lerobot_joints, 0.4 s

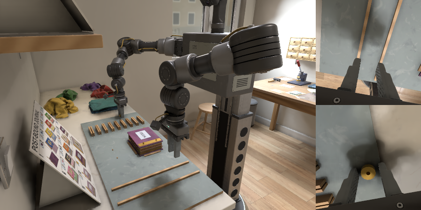R joints 93 51 -122 109 -61 -7 -35, 451 -374 846, 0 0 -100, 1 -100 0, 37. L joints 104 38 -115 119 -70 2 -11, 456 265 952, 0 0 -100, 0 -100 0, 29. Torso joints 765. Base. Camera 790 785 1371, -43 -83 -36, -88 47 -1
{"right_j1.pos": 92.7, "right_j2.pos": 50.9, "right_j3.pos": -121.6, "right_j4.pos": 108.5, "right_j5.pos": -61.5, "right_j6.pos": -7.3, "right_j7.pos": -35.1, "right_grip.pos": 34, "left_j1.pos": 104.4, "left_j2.pos": 38.2, "left_j3.pos": -115.4, "left_j4.pos": 119.2, "left_j5.pos": -70.3, "left_j6.pos": 2.1, "left_j7.pos": -11.1, "left_grip.pos": 26, "t1.pos": 764.5, "forward.pos": 0.0, "left.pos": 0.0, "turn_left.pos": 0.0}

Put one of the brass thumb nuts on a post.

{"right_j1.pos": 92.7, "right_j2.pos": 50.9, "right_j3.pos": -121.6, "right_j4.pos": 108.4, "right_j5.pos": -61.5, "right_j6.pos": -7.3, "right_j7.pos": -35.2, "right_grip.pos": 0, "left_j1.pos": 104.4, "left_j2.pos": 38.2, "left_j3.pos": -115.4, "left_j4.pos": 119.2, "left_j5.pos": -70.3, "left_j6.pos": 2.1, "left_j7.pos": -11.1, "left_grip.pos": 26, "t1.pos": 764.5, "forward.pos": 0.0, "left.pos": -0.1, "turn_left.pos": 0.0}
